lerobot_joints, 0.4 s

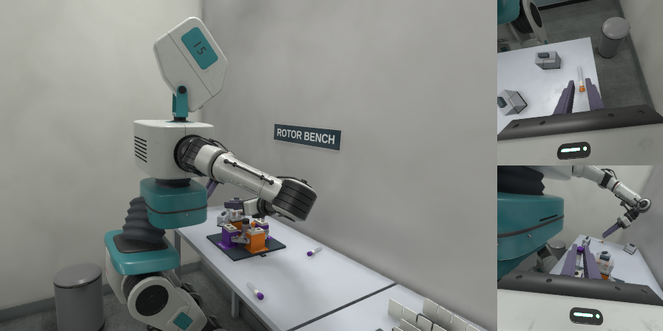R joints 60 70 -92 125 -26 44 76, 248 -47 864, -26 94 -21, 96 27 0, 15. L joints 89 61 -110 92 -73 99 30, 317 373 758, -57 -1 -82, -1 100 -1, 28. Torso joints 263. Base. Camera -306 -1068 1232, 52 84 -18, 85 -52 3
{"right_j1.pos": 59.5, "right_j2.pos": 69.8, "right_j3.pos": -92.1, "right_j4.pos": 124.9, "right_j5.pos": -26.0, "right_j6.pos": 44.3, "right_j7.pos": 76.1, "right_grip.pos": 12, "left_j1.pos": 89.0, "left_j2.pos": 61.5, "left_j3.pos": -109.9, "left_j4.pos": 92.5, "left_j5.pos": -73.3, "left_j6.pos": 99.2, "left_j7.pos": 29.7, "left_grip.pos": 22, "t1.pos": 263.0, "forward.pos": 0.0, "left.pos": 0.0, "turn_left.pos": 0.0}

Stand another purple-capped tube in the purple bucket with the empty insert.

{"right_j1.pos": 59.7, "right_j2.pos": 69.8, "right_j3.pos": -92.2, "right_j4.pos": 124.9, "right_j5.pos": -26.2, "right_j6.pos": 44.3, "right_j7.pos": 76.3, "right_grip.pos": 9, "left_j1.pos": 88.6, "left_j2.pos": 61.2, "left_j3.pos": -110.1, "left_j4.pos": 92.5, "left_j5.pos": -74.0, "left_j6.pos": 98.6, "left_j7.pos": 30.1, "left_grip.pos": 22, "t1.pos": 263.0, "forward.pos": -0.1, "left.pos": 0.0, "turn_left.pos": 0.0}
